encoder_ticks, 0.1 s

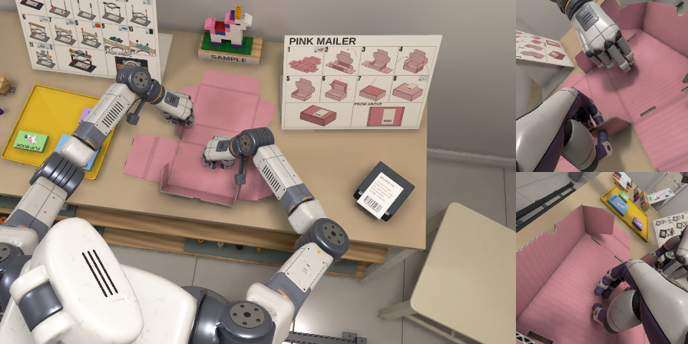R joints 46 24 -65 74 83 -58 -57, 527 -28 15, 1 2 -100, 0 100 2, 13, tips 15 36 121, 23 63 123, 6 66 124, -10 41 64, -21 39 58. L joints 47 14 -35 51 69 -77 -76, 621 111 40, 1 0 -100, -5 100 0, 0, tips 17 -35 106, 19 -51 107, 6 -44 74, -10 -40 66, -21 -39 59. Torso joints 752. Base. Camera 48 -254 1330, 34 8 -94, 23 -97 0
2573,2316,1309,2888,2987,1384,1396,13,15,36,121,23,63,123,6,66,124,-10,41,64,-21,39,58,2583,2206,1645,2628,2838,1170,1189,0,17,-35,106,19,-51,107,6,-44,74,-10,-40,66,-21,-39,59,752,0,0,2048

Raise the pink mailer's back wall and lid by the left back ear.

2563,2306,1302,2856,2982,1391,1376,28,15,26,124,23,69,126,7,69,125,-10,41,65,-21,39,57,2532,2240,1649,2739,2819,1208,1207,0,19,-46,100,21,-42,101,6,-44,71,-10,-40,64,-21,-39,57,751,0,0,2048
